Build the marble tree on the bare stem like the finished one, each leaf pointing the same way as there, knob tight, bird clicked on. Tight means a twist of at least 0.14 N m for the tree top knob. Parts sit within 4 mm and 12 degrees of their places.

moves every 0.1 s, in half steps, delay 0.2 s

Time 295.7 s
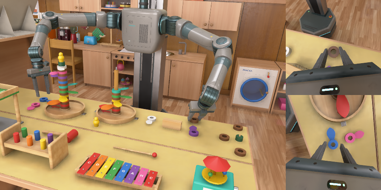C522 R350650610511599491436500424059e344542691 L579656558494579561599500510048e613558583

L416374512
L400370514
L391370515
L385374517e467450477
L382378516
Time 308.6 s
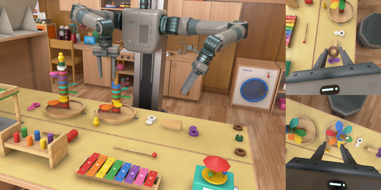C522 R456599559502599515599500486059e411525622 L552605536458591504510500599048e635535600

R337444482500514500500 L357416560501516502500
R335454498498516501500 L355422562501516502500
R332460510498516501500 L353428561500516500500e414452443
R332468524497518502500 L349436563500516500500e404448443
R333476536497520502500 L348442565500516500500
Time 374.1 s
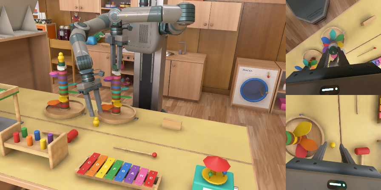C522 R447642534522597487450500413054e411550621 L469589569500600500566500425034e553516569

L498500504500650500500
L498500504500650500500
L499500506500650500500e495520496
L501500504500650500500
L501500504500650500500
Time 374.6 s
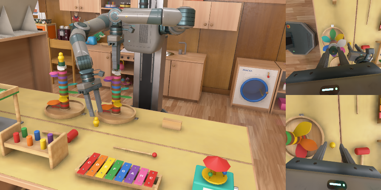C522 R447642534522597487450500413054e411550621 L469589569500600500468500405034e554520568

L501500504501650497500
L501500504499650498500e493518497
L501500504499650498500
L501500504499650498500
L502500503501650497500e496516498
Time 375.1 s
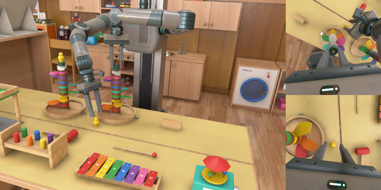C522 R447642534522597487450500413054e411550621 L469589569499600500402499480034e554524567

L501500502501652497500
L501500502499652498500
L501500502499646498500e496516498
L501500502499626498500
L501500502499600498500
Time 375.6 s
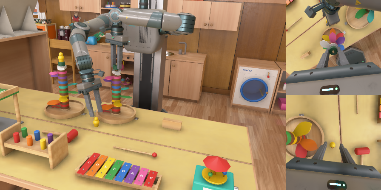C522 R447642534522597487450500413054e411550621 L469589569499600500434500575034e554527567

L501500502499564498500
L499500503499534498500
hold
hold
hold
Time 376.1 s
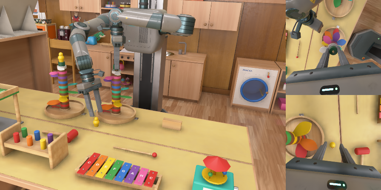C522 R447642534522597487450500413054e411550621 L469589569500600500483500599034e554529566

hold
L499500503499474498510
L498500501499446498500
L498498501498408501500e494488502
L498496501498380501500
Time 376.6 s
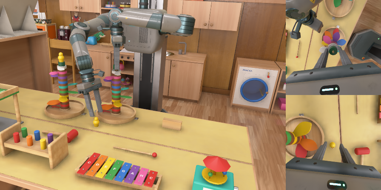C522 R447642534522597487450500413054e411550621 L469589569500600500478500598044e553529566

L499496503498362501500
L499498503500354500500
L499498503500350500500e494488502
L498498501500348500500
L499498503500348500500
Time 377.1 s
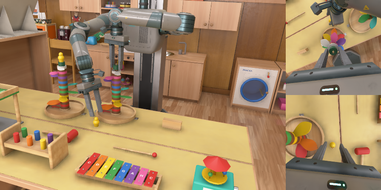C522 R447642534522597487450500413054e411550621 L469589569500600500412500548044e553527567

L499498503500348500500e497484502
L499498503500350500500
L499498503498350501500
L501498502500350500500e495482503
L501498502500348500500
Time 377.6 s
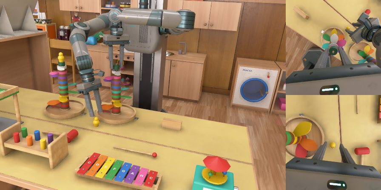C522 R447642534522597487450500413054e411550621 L469589569500600500415500447044e554523567

L501498502500348500500
L499498503500348500500
L499498503500350500500e495484503
L499498503500350500500
L499498503500348500500e493478505
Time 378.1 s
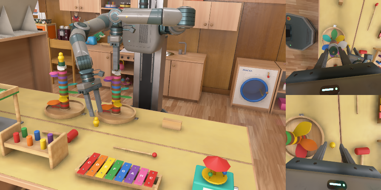C522 R447642534522597487450500413054e411550621 L469589569500600500505500400044e554520568

L498498501500348500500
L498498501500348500500
L501498502500350500500e495478506
L499498503500350500500
L499496503498348501500
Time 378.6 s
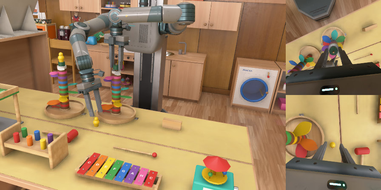C522 R447642534522597487450500413054e411550621 L469590569500600500589500455044e553516569

L499498503500348500500e493476507
L499498503500348500500
L499498503500350500500
L499498503498368501500
L501498502498390501500e495480506
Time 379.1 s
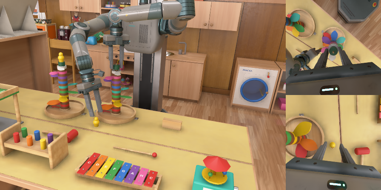C522 R447642534522597487450500413054e411550621 L469590569500600500583500555044e553510570

L501498502500428500500
L499496503500460500460
L499498503500486500460
L499498503500500500490
L499498503500520500490
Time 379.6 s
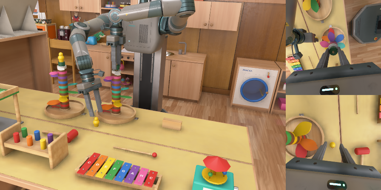C522 R447642534522597487450500413054e411550621 L469589569500600500537500593035e552506572

L499498503500542500490
L499498503500576500500
L499498503500608500500e500524493
L499498503500632500500
L499498503500642500500
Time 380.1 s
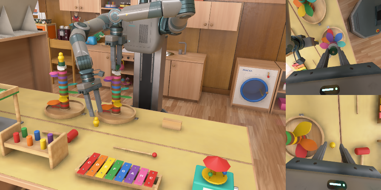C522 R447642534522597487450500413054e411550621 L469589569500600500560500580035e552507571

L499498503500648500500e499530491
L499498503500648500500
L499498503500648500500
L499498503500648500500e497528492
L499498503500650500500
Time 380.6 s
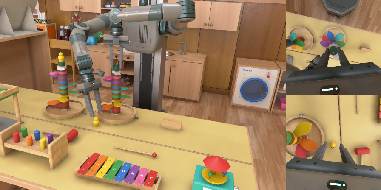C522 R447642534522597487450500413054e411550621 L469589569500600500600500494035e553512570

L499498503500650500500
L499498503499650498500e494526495
L499498503499648498500
L499498503499648498500e495520496
L499498503499648498500
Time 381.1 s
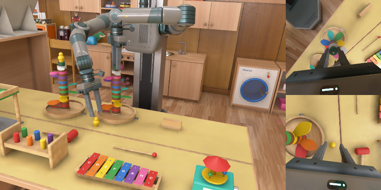C522 R447642534522597487450500413054e411550621 L469590569500600500545500411035e554518568

L499498503499650498500e495520496
L499498503499650498500
L499498503500650500500e493516497
L499498503500648500500
L499498503500648500500
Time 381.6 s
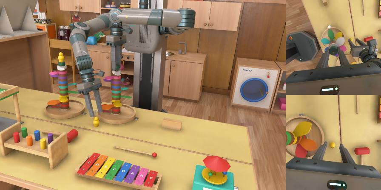C522 R447642534522597487450500413054e411550621 L469590569500600500446500416035e554522567

L499498503500648500500
L499498503500650500500e496516498
L499498503500650500500
L499498503500650500500
L499498503500648500500
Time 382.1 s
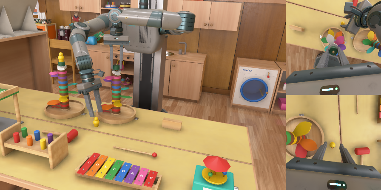C522 R447642534522597487450500413054e411550621 L469590569500600500400500504035e554525567

L499498503500648500500e496516498
L499498503500648500500
L499498503500630500500
L499498503500606500500
L499498503500570500500
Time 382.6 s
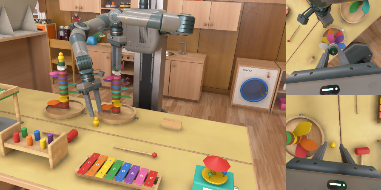C522 R447642534522597487450500413054e411550621 L469590569500600500452500588035e553528567

L499498503500538500500
hold
hold
hold
hold
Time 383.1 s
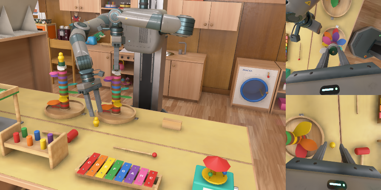C522 R447642534522597487450500413054e411550621 L469590569500600500489500599035e553530566

L499498503500476500510e496494501
L499498503500448500509
L499498503500410500500
L499498503500380500500e498492501
L501498502500362500500
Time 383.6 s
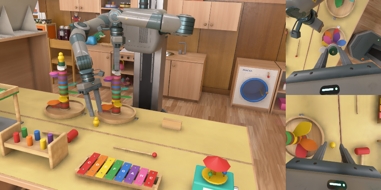C522 R447642534522597487450500413054e411550621 L469590569500600500474500597044e553529566

L501498502500354500500
L499498503500350500500e497486502
L499498503499348498500
L498498501499348498500
L498498501500350500500e497484502
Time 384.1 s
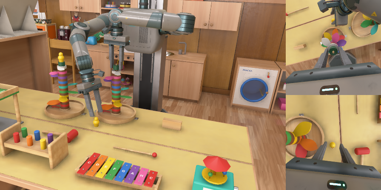C522 R447642534522597487450500413054e411550621 L469590569500600500406500533044e554527567

L499498503498350501500
L501498502498348501500
L501498502500348500500
L499496503500348500500e499484503
L499496503500350500500
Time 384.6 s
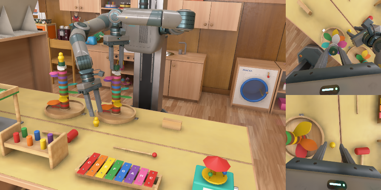C522 R447642534522597487450500413054e411550621 L469590569500600500432500427044e554523567

L499498503500350500500
L499498503500350500500e495482503
L499498503500348500500
L499498503500348500500
L499498503500348500500e493482505
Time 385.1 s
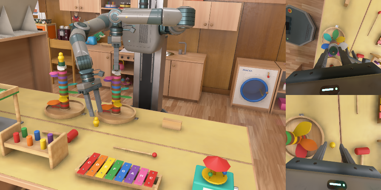C522 R447642534522597487450500413054e411550621 L469590569500600500519500402044e554520568

L499498503500350500500
L500496500500350500500e495476506
L501498502500348500500
L499498503498348501500
L499498503498348501500e495478506
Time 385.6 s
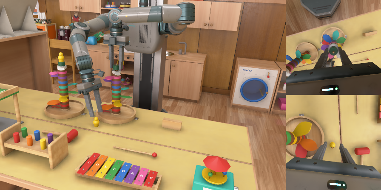C522 R447642534522597487450500413054e411550621 L469590569500600500595500468044e553515569

L499498503500350500500
L499498503500350500500e493474507
L499498503500368500500
L498498501498390501500
L501498502500426500500
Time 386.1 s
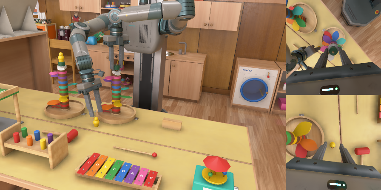C522 R447642534522597487450500413054e411550621 L469590569500600500574500567044e553510570

L499498503500460500460
L499498503500486500460
L499498503500500500490
L499498503500522500490
L499498503500544500490
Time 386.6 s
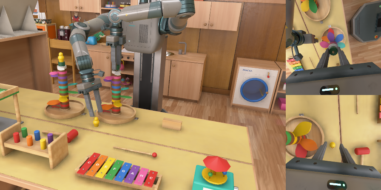C522 R447642534522597487450500413054e411550621 L469590569500600500542500591034e552507571

L499498503500580500500e499514496
L499498503500612500500
L499498503500634500500
L499498503500646500500e502530492
L499498503500650500500
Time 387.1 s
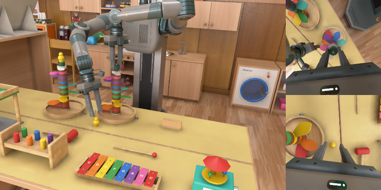C522 R447642534522597487450500413054e411550621 L469590569500600500578500563034e553509571

L499498503500650500500
L499498503500650500500e500528493
L499498503500652500500
L499498503500652500500
L499498503500652500500e497524495
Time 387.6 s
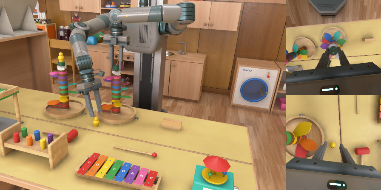C522 R447642534522597487450500413054e411550621 L469590569500600500594500465034e553515569

L499498503500652500500
L499498503500652500500
L499498503499652498500e492522496
L499498503499650498500
L499498503499650498500
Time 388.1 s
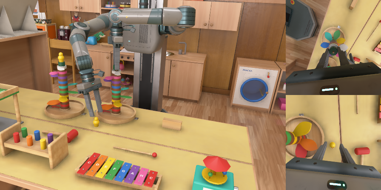C522 R447642534522597487450500413054e411550621 L469590569500600500515500401034e554519568

L499498503500652500500e495520496
L499498503500652500500
L499498503500652500500
L499498503500652500500e493518497
L499498503499652498500
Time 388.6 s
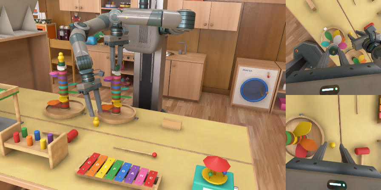C522 R447642534522597487450500413054e411550621 L469590569500600500421500438034e554523567

L499498503499652498500
L499498503500652500500e496518498
L499498503500652500500
L499498503499650498500
L499498503499650498500e492514498
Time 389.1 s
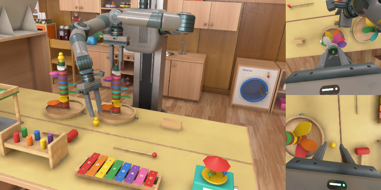C522 R447642534522597487450500413054e411550621 L469590569500600500408500538034e554526567

L499498503499638498500
L499498503499616498500
L499498503499582498500
hold
L499498503500520500500
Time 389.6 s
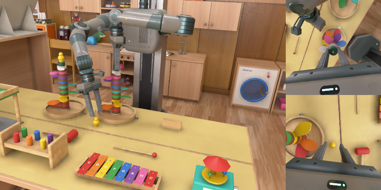C522 R447642534522597487450500413054e411550621 L469590569500600500477500597034e553529566

hold
hold
hold
L499498503500476500510
L499498503500448500500e498492501
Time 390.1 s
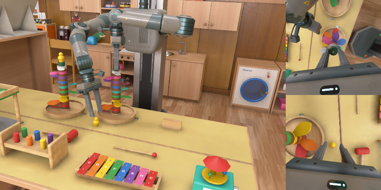C522 R447642534522597487450500413054e411550621 L469590569500600500491500600034e553530566

L499498503500410500500
L501496502500380500500
L500496500500362500500
L499498503500352500500e498490501
L499498503499350498500
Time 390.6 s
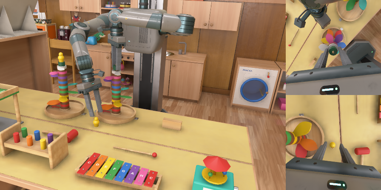C522 R447642534522597487450500413054e411550621 L469590569500600500444500583044e553528566

L499498503499348498500
L499498503500350500500e497484502
L499498503498350501500
L501498502498348501500
L499498503500348500500e497486502
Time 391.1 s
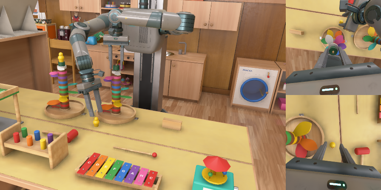C522 R447642534522597487450500413054e411550621 L469590569500600500400500493044e553526567

L501498502500348500500
L498498501500350500500
L499496503500350500500e495482503
L499498503500350500500
L499498503500348500500
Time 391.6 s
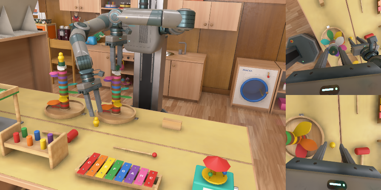C522 R447642534522597487450500413054e411550621 L469590569500600500457500410044e554522567

L499498503500348500500e495482503
L499498503500348500500
L499498503500348500500
L499498503500350500500e496480505
L500496500500350500500
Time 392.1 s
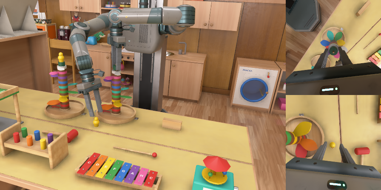C522 R447642534522597487450500413054e411550621 L469590569500600500558500418044e554518568

L501496502500350500500
L499498503500348500500e495478506
L499498503498348501500
L499498503498348501500
L499498503500350500500e493476507
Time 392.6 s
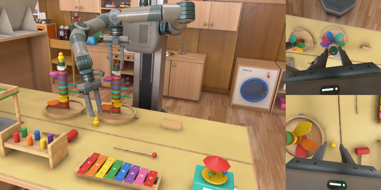C522 R447642534522597487450500413054e411550621 L469590569500600500600500510044e553514569

L499498503500368500500
L500498500500390500500
L499498503500426500500
L499498503500460500460
L499498503500486500460
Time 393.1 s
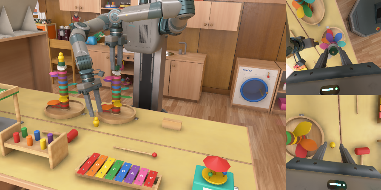C522 R447642534522597487450500413054e411550621 L469590569500600500552500585044e552508571

L501498502500502500465
L501498502498522501500
L501498502498544501500
L499498503500578500500
L499498503500612500500e500522493
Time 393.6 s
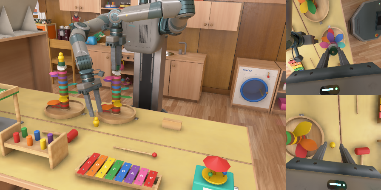C522 R447642534522597487450500413054e411550621 L469590569500600500548500588034e552508571

L499498503500634500500
L499498503500646500500
L498498501500650500500e500528493
L498498501500650500500
L498498501500650500500
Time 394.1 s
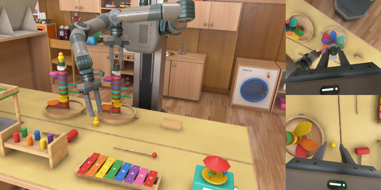C522 R447642534522597487450500413054e411550621 L469590569500600500597500526034e553512570

L498498501500650500500e498526494
L498498501500652500500
L498498501500652500500
L498498501500652500500e501524494
L498498501500650500500
